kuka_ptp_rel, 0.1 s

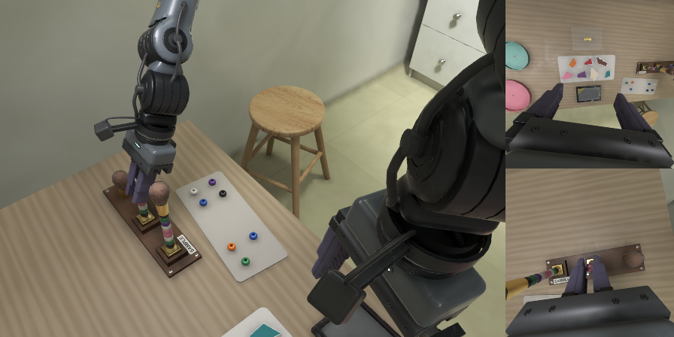R joints -11 47 -27 83 -13 -35 -104, 369 -450 102, 39 -14 -91, -35 -94 0, 16. L joints 82 13 -99 75 -68 -2 -60, 536 14 375, 4 -17 -98, -53 -84 12, 94. Torso joints 726. Base. Camera 753 34 759, -60 -36 -71, -52 86 0

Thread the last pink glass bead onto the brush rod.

R: PTP_REL {A1 -0.03, A2 -0.07, A3 -0.09, A4 -0.13, A5 0.17, A6 0.10, A7 -0.10}
R: GRIP(29.9)
